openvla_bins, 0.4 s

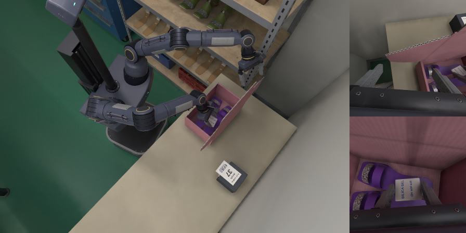R 216 22 1322, 45 53 72, -47 82 -31, 58. L 411 -203 1212, 33 74 59, -84 51 -17, 110. Base. Camera 1329, -3 -36 -93

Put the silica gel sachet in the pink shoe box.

131 140 153 130 127 129 184 128 128 128 128 128 128 255 128 128 128
